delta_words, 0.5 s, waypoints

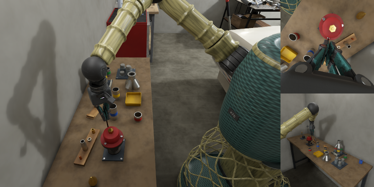R -160 532 490, 1 100 0, -87 1 -49, 4. Camera 735, 0 64 76, 100 0 0

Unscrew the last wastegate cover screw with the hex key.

R up 27 near 1 tipaway 0 close 4
